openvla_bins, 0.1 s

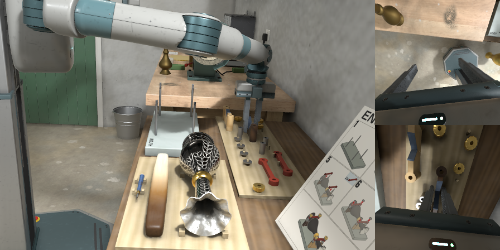R 220 13 1235, -5 94 33, 100 4 3, 24. L -248 -396 1586, -6 94 33, 27 33 -91, 128. Base. Camera 1237, 5 -94 -33

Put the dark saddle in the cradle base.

128 129 128 128 128 128 41 128 128 128 128 128 128 255 128 128 128
